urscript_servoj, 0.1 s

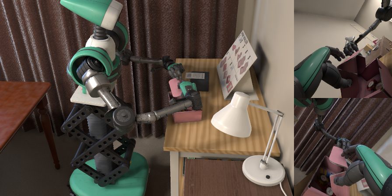R joints 55 43 -47 85 133 -79 -81, 462 -80 948, -16 61 -78, -22 75 63, 69, tips 15 5 125, 23 89 125, 6 90 126, -10 40 66, -22 39 59. L joints 4 43 -14 120 127 -37 -95, 438 64 948, 46 -73 -51, -5 55 -83, 67, tips 15 -6 124, 24 -88 125, 6 -88 126, -10 -40 66, -21 -39 60. Torso joints 234. Base. Camera 517 -1490 1798, -14 84 -52, 99 13 -5
servoj([0.9605, 0.7503, -0.8208, 1.4779, 2.3297, -1.3856, -1.4132]) # right
rq_move(72) # right
set_thumb([0.015, 0.005, 0.125]) # right
set_index([0.023, 0.089, 0.125]) # right
set_middle([0.006, 0.090, 0.126]) # right
set_ring([-0.010, 0.040, 0.066]) # right
set_little([-0.022, 0.039, 0.059]) # right
servoj([0.0646, 0.7451, -0.2373, 2.0882, 2.2213, -0.6413, -1.6513]) # left
rq_move(76) # left
set_thumb([0.015, -0.006, 0.124]) # left
set_index([0.024, -0.088, 0.125]) # left
set_middle([0.006, -0.088, 0.126]) # left
set_ring([-0.010, -0.040, 0.066]) # left
set_little([-0.021, -0.039, 0.060]) # left
set_torso([0.234])
set_base([0.000, 0.000, 0.0000])

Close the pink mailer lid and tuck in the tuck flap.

servoj([0.9615, 0.7388, -0.8369, 1.4660, 2.3014, -1.4175, -1.4518]) # right
rq_move(112) # right
set_thumb([0.014, 0.009, 0.125]) # right
set_index([0.024, 0.089, 0.125]) # right
set_middle([0.006, 0.082, 0.125]) # right
set_little([-0.021, 0.039, 0.059]) # right
servoj([0.1767, 0.9048, -0.3619, 2.1382, 2.0932, -0.5305, -1.4233]) # left
rq_move(116) # left
set_thumb([0.015, -0.010, 0.124]) # left
set_base([0.000, 0.000, 0.0001])
